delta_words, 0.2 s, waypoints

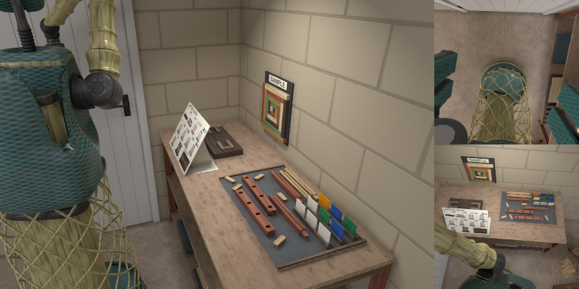R -835 370 1632, 0 100 0, 100 0 7, 112. Base. Camera 1670, -1 44 90, 100 2 0

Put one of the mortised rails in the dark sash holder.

R up 1 near 1 B512499441
